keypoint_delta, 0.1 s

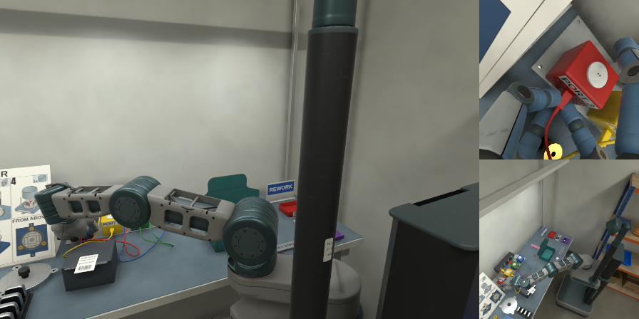R -533 509 832, -21 79 58, 91 -6 40, 5, tips 0 -10 156, 94 0 158, 0 14 158, -24 0 157. Base. Camera 543, 0 27 96, 100 0 0

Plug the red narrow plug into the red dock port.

R501500504499497501489499497t500530477i500500500m500450451r500500500 B500500500
